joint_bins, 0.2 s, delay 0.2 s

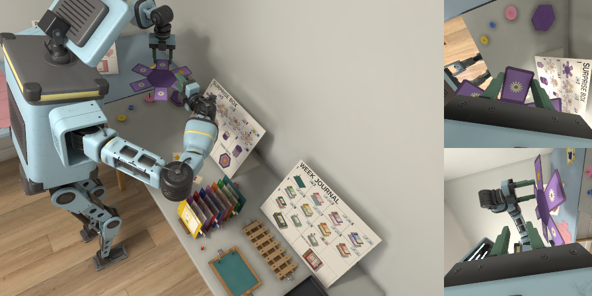R joints 97 66 -82 112 -2 44 1, 422 -135 462, 0 100 3, 3 3 -100, 35. L joints 116 24 -82 89 -78 102 128, 475 93 396, 0 -2 -100, 87 -49 1, 57. Torso joints 492. Base. Camera -120 -1046 1267, 46 49 -74, 82 -56 13

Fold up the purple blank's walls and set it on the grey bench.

119 127 129 129 128 127 119 82 128 128 128 128 128 128 128 125 128 128 128 128
